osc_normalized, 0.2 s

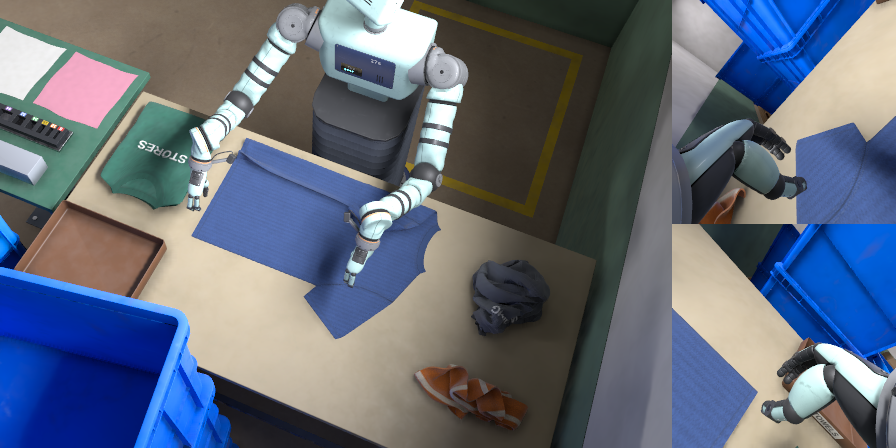R 617 -297 947, -1 1 -100, 100 0 -1, 35, tips 13 16 104, 18 64 105, 3 63 105. L 662 192 948, -1 0 -100, -100 1 1, 35, tips 13 -15 105, 18 -63 105, 4 -63 105. Base. Camera 1421 357 2671, -45 -14 -88, -37 93 5

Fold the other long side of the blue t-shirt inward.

[-0.001, 0.000, -0.107, -0.007, 0.015, 0.000, 0.13, 0.000, 0.000, 0.000, 0.000, 0.000, 0.000, 0.000, 0.000, 0.000, 0.000, 0.000, -0.106, 0.000, 0.000, 0.000, 0.14, 0.000, 0.000, 0.000, 0.000, 0.000, 0.000, 0.000, 0.000, 0.000, 0.000, 0.000, 0.000]
